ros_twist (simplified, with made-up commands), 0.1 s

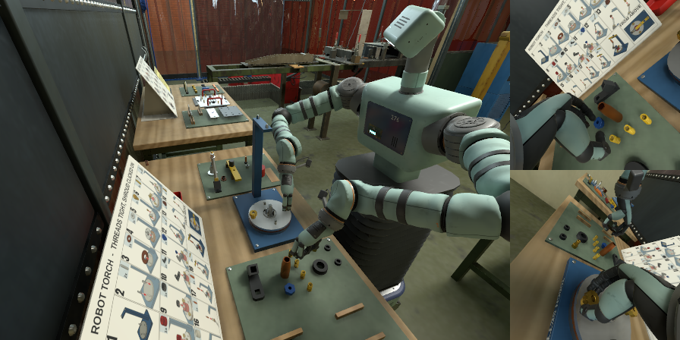R 459 4 60, -1 0 -100, 48 88 0, 22, tips 13 22 104, 20 55 105, 5 56 106. L 514 227 85, 0 0 -100, -98 -19 0, 12, tips 14 -22 90, 14 -56 91, 5 -37 62. Base. Camera 781 569 624, -28 -79 -55, -95 32 1

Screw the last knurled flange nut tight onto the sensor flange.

right_twist: {linear: {x: 0.000, y: 0.000, z: 0.000}, angular: {x: 0.00, y: 0.00, z: -0.82}}
right_gripper: {position: 0.021}
right_thumb: {thumb_x: 0.000, thumb_y: 0.000, thumb_z: 0.000}
right_index: {index_x: 0.001, index_y: 0.029, index_z: 0.001}
right_middle: {middle_x: 0.000, middle_y: -0.024, middle_z: 0.002}
left_twist: {linear: {x: 0.000, y: 0.000, z: 0.000}, angular: {x: 0.00, y: 0.00, z: 0.00}}
left_gripper: {position: 0.012}
left_thumb: {thumb_x: 0.000, thumb_y: 0.000, thumb_z: 0.000}
left_index: {index_x: 0.000, index_y: 0.000, index_z: 0.000}
left_middle: {middle_x: 0.000, middle_y: 0.000, middle_z: 0.000}
cmd_vel: {linear: {x: 0.000, y: 0.000}, angular: {z: 0.00}}
